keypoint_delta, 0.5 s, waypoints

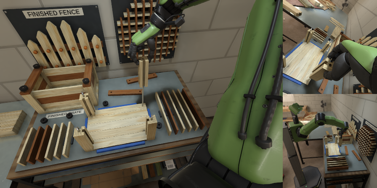R 5 308 476, 1 100 -3, -98 1 -19, 33, tips 14 21 124, 23 69 125, 6 69 125, -10 43 56. Base. Head -35 47. Camera 1476, 0 73 68, 100 0 0

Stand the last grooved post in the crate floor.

R497508498485501503514501508t501514497i499493499m500493498r500500500 B500500500
